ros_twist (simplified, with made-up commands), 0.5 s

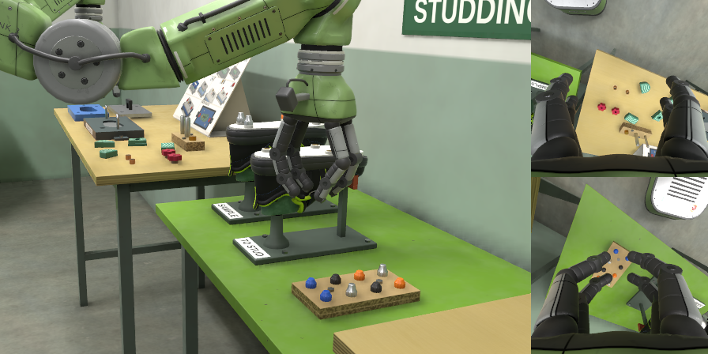R 398 -411 949, -1 1 -100, -24 97 1, 23, tips 18 -20 147, 18 19 146, -18 19 146, -18 -19 146. L 485 350 1006, 0 0 -100, 0 100 0, 126, tips 18 74 147, 18 -74 147, -18 -74 147, -18 74 147. Base. Camera -193 -936 1159, 67 70 -24, 73 -69 2

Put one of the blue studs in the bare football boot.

right_twist: {linear: {x: 0.026, y: -0.026, z: -0.206}, angular: {x: -0.01, y: -0.01, z: 0.78}}
right_gripper: {position: 0.023}
right_thumb: {thumb_x: 0.000, thumb_y: 0.000, thumb_z: 0.000}
right_index: {index_x: 0.000, index_y: 0.000, index_z: 0.000}
right_middle: {middle_x: 0.000, middle_y: 0.000, middle_z: 0.000}
right_ring: {ring_x: 0.000, ring_y: 0.000, ring_z: 0.000}
left_twist: {linear: {x: -0.001, y: 0.000, z: 0.000}, angular: {x: 0.00, y: 0.00, z: 0.00}}
left_gripper: {position: 0.126}
left_thumb: {thumb_x: 0.000, thumb_y: 0.000, thumb_z: 0.000}
left_index: {index_x: 0.000, index_y: 0.000, index_z: 0.000}
left_middle: {middle_x: 0.000, middle_y: 0.000, middle_z: 0.000}
left_ring: {ring_x: 0.000, ring_y: 0.000, ring_z: 0.000}
cmd_vel: {linear: {x: 0.000, y: 0.000}, angular: {z: 0.000}}
